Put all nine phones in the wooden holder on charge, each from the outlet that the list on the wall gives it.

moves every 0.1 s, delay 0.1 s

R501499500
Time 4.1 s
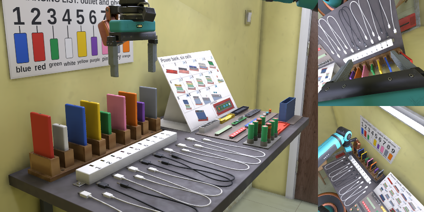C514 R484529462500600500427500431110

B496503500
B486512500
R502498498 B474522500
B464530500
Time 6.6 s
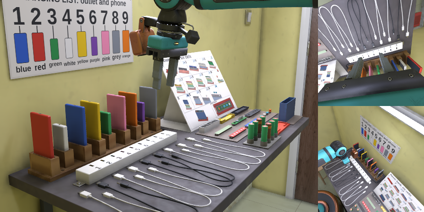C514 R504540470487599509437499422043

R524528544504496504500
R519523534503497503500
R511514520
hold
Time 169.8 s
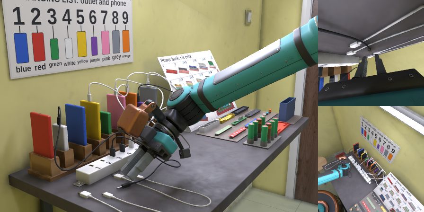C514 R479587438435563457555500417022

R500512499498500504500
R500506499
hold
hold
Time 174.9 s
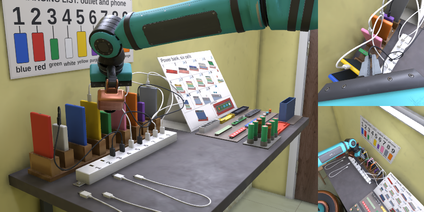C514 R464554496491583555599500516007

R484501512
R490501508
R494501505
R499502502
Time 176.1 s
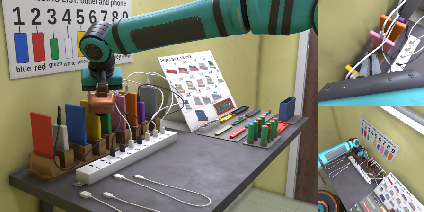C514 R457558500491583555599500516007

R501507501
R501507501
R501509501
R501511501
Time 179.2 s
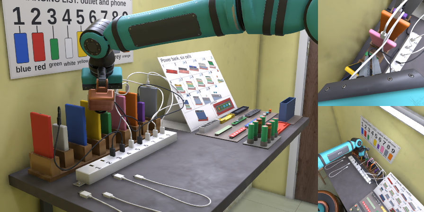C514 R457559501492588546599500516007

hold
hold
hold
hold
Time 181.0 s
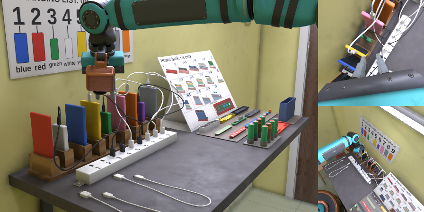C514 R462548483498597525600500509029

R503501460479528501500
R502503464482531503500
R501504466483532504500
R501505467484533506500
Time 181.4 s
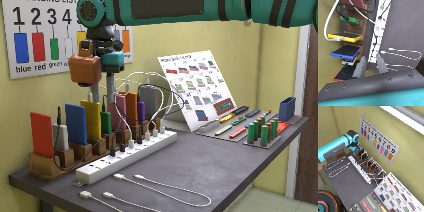C514 R462549468500600500597500474029

R501507468485532507500
R501508468486532509500
R500510469486532510500
R500510469487533512500
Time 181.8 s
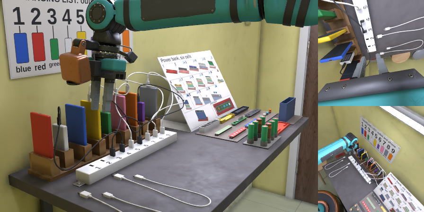C514 R462552458490599486582500443029

R500512470489533513500
R500512470491533514500
R500514471492532514500
R500515473493532515500
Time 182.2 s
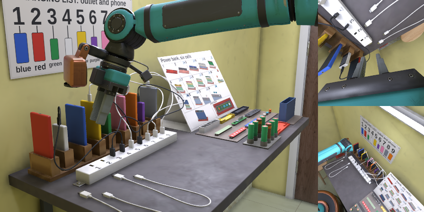C514 R462556446466592482548500412029

R500516475495532515500
R501515476497531515500
R501515479499530513500
R500514482500527510500
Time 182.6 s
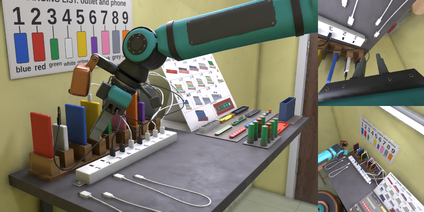C514 R461562437445583494511500401029

R499514484501525508500
R499513487501522506500
R500512488501520504500
R500511490501519503500
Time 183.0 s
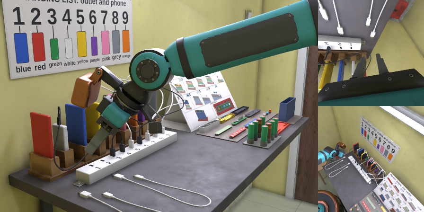C514 R461568431439578513480500402029

R499512490500519502500
R498515491500520501500
R498519491500520500500
R496524493500518500500
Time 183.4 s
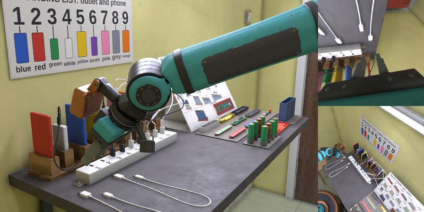C514 R460572428441577525460500408029

R495527496500515500500
R496520498
R499510499500504500500
R501501500
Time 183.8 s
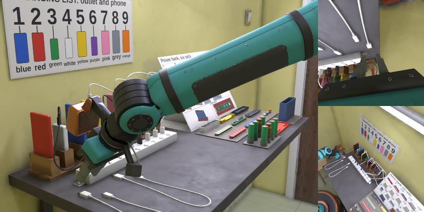C514 R458582426448577536443500418029

hold
hold
R500504502504500505500
R499508503507500509500
R499511502509500512500
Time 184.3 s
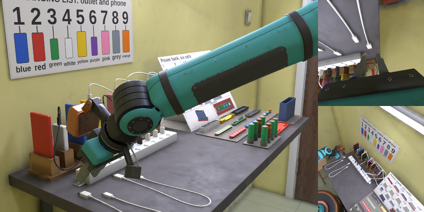C514 R458582426448577537443500418029

R499511501509500512500
R500511501508500512500
R500511501507500511500
R500513501505500508500
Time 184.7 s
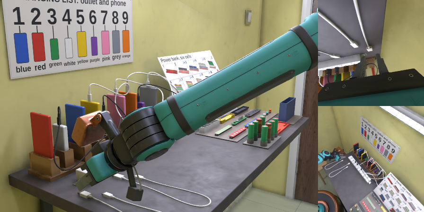C514 R457586427438564545442501418029

R500514500503500505500
R500510500
hold
hold
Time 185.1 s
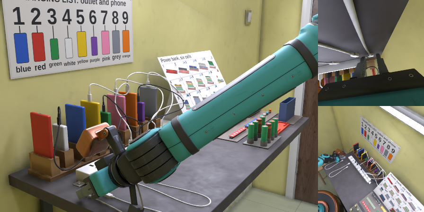C514 R457591428432556548442500418029

hold
R501498500500500500470
hold
hold
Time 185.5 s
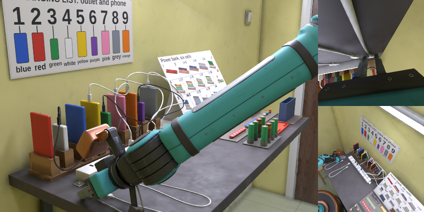C514 R457592428432556548442500418015

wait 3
R501489500499498499500
R502481501498496497500
R503479502496493495500
R503484503495492493500
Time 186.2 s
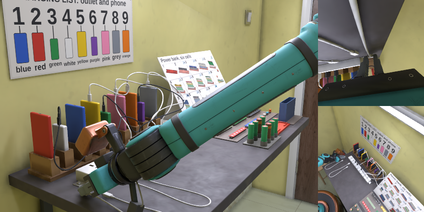C514 R457589428432557546444500417015

R502489503495491492500
R501492502495490491500
R502493503496490491500
R502493503496490491500
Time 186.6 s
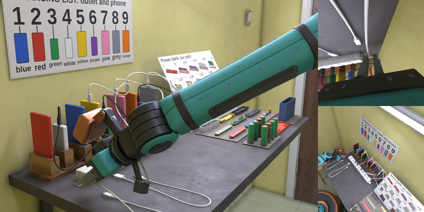C514 R457585429434566535453500412015

R502494503496490491500
R501494502496489490500
R502495503495487488500
R502494503495485486500
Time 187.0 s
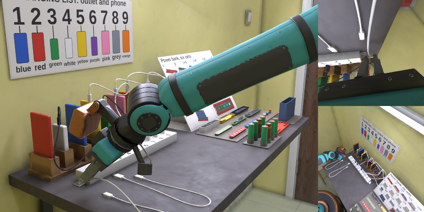C514 R457583430438574525463500407015

R503494504495483484500
R503493505496481482500
R504493506497480481500
R504494507498479480500
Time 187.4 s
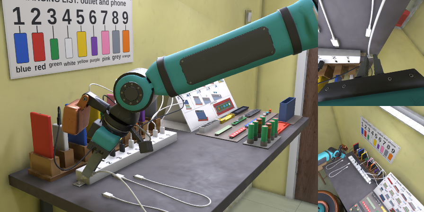C514 R458582431449585510481500402015

R504494507500479479500
R504495508501480479500
R504495508503480479500
R504496509504480479500
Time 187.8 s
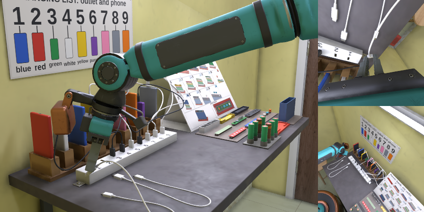C514 R459580434474596497510500401014

R504496509506480479500
R504497510507480480500
R504497510508480481500
R504498510509480481500
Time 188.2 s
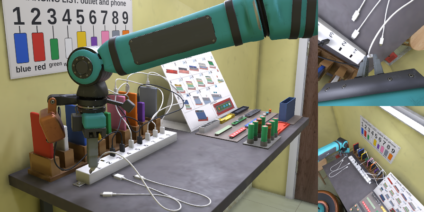C514 R460579437499600499535500406014

R503498510511480481500
R502498510512480482500
R502499511513479483500
R501499512514480484500
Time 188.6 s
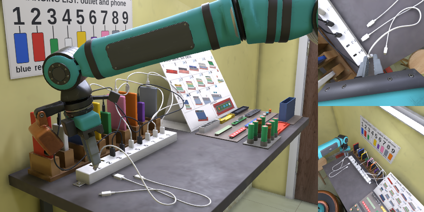C514 R461579440520597514558500418014

R499500515515480485500
R495500518515481487500
R488501523512485490500
R482502525507491494500
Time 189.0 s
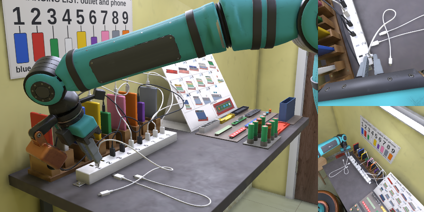C514 R460579446532587537576500435014

R485502519503496498500
R493500510
hold
hold
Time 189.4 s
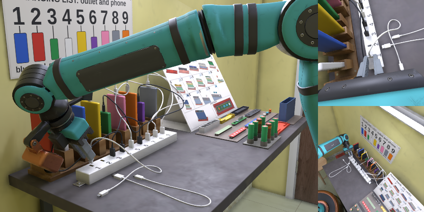C514 R455580452533583544581499441014

R501499500
hold
hold
hold
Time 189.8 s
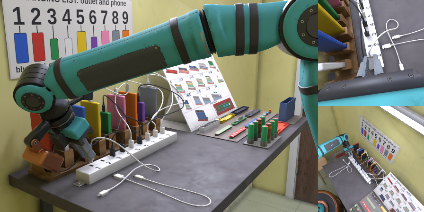C514 R455580453533583545581500442014

R501500500
R502501499
R502503499
R502503500
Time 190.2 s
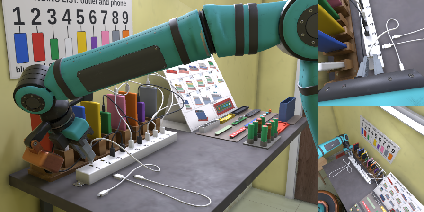C514 R455580453533583545581500442014

R501504500
R501504500
R501504500
R501504500
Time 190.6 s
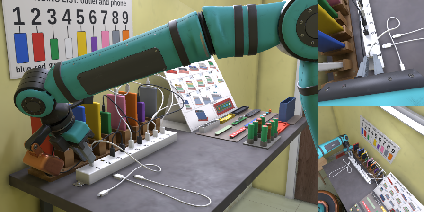C514 R455582452533583545581500442014

R501505500500500500500
R501506500
R501507500
R501507500
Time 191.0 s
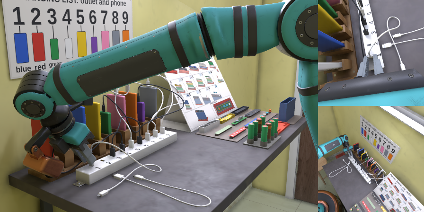C514 R455583452533583546581500442014

R501509500
R501508500
hold
hold
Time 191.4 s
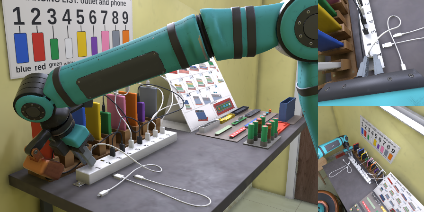C514 R455584452533582546581500442014

R501502500
R501498500499500501514
hold
R502496500499500501500
hold
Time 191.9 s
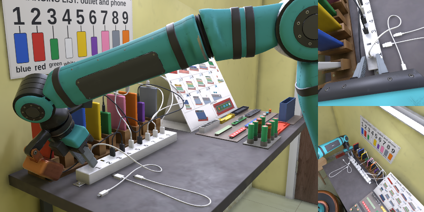C514 R455585452533582546581500442028

R501496499
R498486492
R496475485498500502500
R498470479490500507500
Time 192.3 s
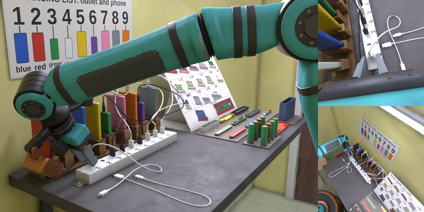C514 R454583452533583545581500442028

R504474477481500514497
R509480479475500519500
R512486482472501520500
R512490483471501520500
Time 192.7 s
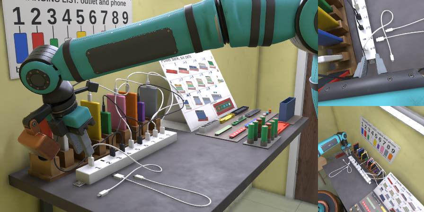C514 R454575445524591533581500442025

R513493484471502521500
R515495484472502521500
R517497485472502521500
R516500487473501521500
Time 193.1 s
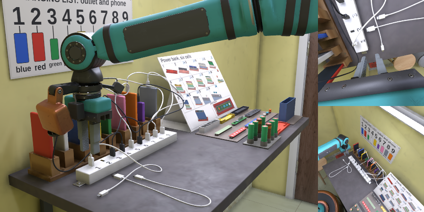C514 R458572439500600499581499441025

R516503488473501521500
R516508488473502521500
R516512489475502519500
R513521492482502514500
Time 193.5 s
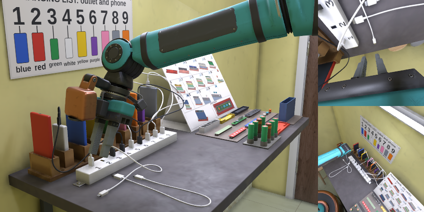C514 R464573433472588462580500440025

R509527495491502508500
R504522497
R502511499
R501502500500500500500
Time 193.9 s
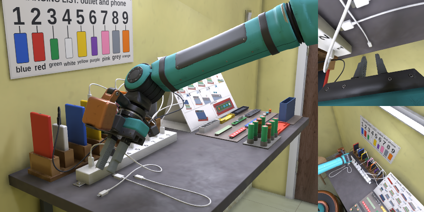C514 R468581431460577450578500438025

hold
hold
R501504498494499504500
R500510496489498509500
